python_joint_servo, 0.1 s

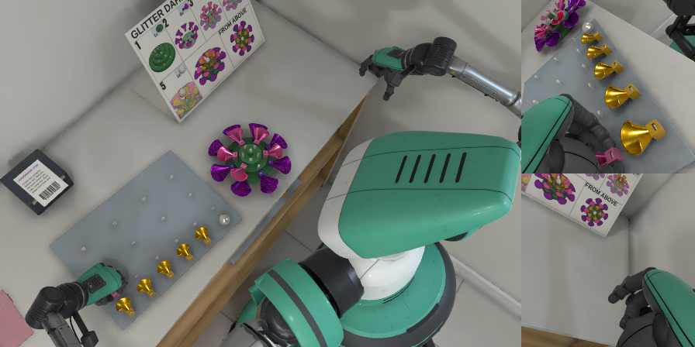R joints 104 103 -65 138 -91 80 -143, 388 -331 1032, -1 -1 -100, 100 -1 -1, 52, tips 15 1 125, 15 92 126, 6 43 74, -10 40 66, -22 39 59. L joints 106 102 -107 96 125 -77 -94, 357 467 824, 1 1 -100, -17 98 1, 4, tips 15 -33 125, 16 -61 125, 6 -43 74, -10 -40 66, -22 -39 60. Torso joints 189. Camera 27 384 1938, 31 -32 -89, -59 -80 8
right.servo_j([1.818, 1.793, -1.134, 2.400, -1.596, 1.395, -2.503])
right.gripper.move(0.052)
right.move_thumb(0.015, 0.001, 0.125)
right.move_index(0.015, 0.092, 0.126)
right.move_middle(0.006, 0.043, 0.074)
right.move_ring(-0.010, 0.040, 0.066)
right.move_little(-0.022, 0.039, 0.059)
left.servo_j([1.849, 1.773, -1.867, 1.675, 2.188, -1.345, -1.638])
left.gripper.move(0.004)
left.move_thumb(0.015, -0.033, 0.125)
left.move_index(0.016, -0.061, 0.125)
left.move_middle(0.006, -0.043, 0.074)
left.move_ring(-0.010, -0.040, 0.066)
left.move_little(-0.022, -0.039, 0.060)
torso.move(0.189)

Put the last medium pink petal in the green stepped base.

right.move_thumb(0.015, 0.001, 0.124)
right.move_middle(0.006, 0.043, 0.075)
right.move_little(-0.021, 0.039, 0.060)
left.gripper.move(0.000)
left.move_thumb(0.015, -0.035, 0.125)
left.move_index(0.016, -0.057, 0.125)
left.move_little(-0.021, -0.039, 0.060)
